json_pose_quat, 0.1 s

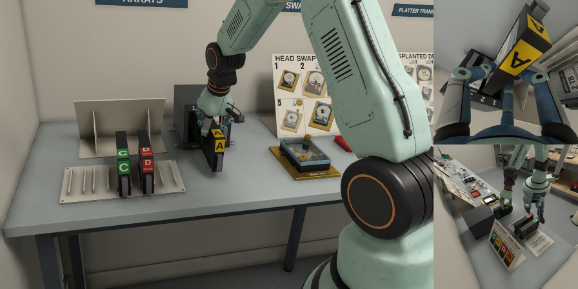R 391 -401 118, 20 -30 -93, 84 54 1, 18, tips 0 -27 146, 5 11 141, -5 11 141. Camera 111 519 560, 24 -86 -45, -95 -30 7
{"arm": {"position": [0.391, -0.401, 0.118], "rotation": [0.164, 0.473, 0.862, -0.086], "gripper": 0.018, "thumb": [0.000, -0.027, 0.146], "index": [0.005, 0.011, 0.141], "middle": [-0.005, 0.011, 0.141]}}

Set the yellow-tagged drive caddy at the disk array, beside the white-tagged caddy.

{"arm": {"position": [0.396, -0.408, 0.120], "rotation": [0.161, 0.477, 0.860, -0.082], "gripper": 0.020, "thumb": [0.000, 0.011, 0.124], "index": [-0.019, -0.011, 0.115], "middle": [0.018, -0.011, 0.116]}}
